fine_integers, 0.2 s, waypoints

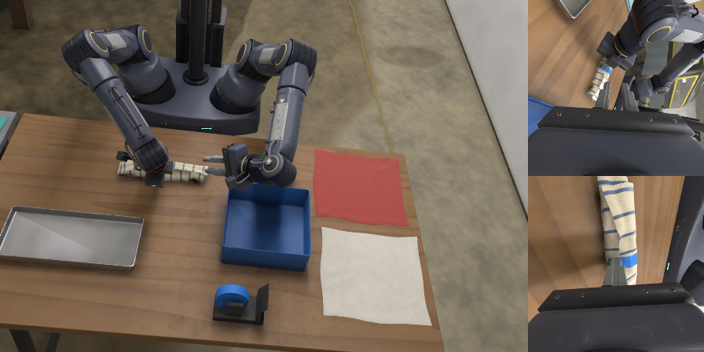R 429 -52 33, -53 0 -85, -85 0 53, 0. L 516 94 180, -43 -76 -48, -48 -26 84, 20. Base. Camera 1541 139 1248, -68 7 -73, -3 99 12
42860,-5174,3305,19111,-19029,-5478,0,51600,9392,18033,19101,-8133,-1366,2009,0,0,0

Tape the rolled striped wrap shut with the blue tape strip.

42912,-5148,3361,19130,-19063,-5368,0,51613,9341,17990,19095,-8175,-1289,2009,-74,-53,2
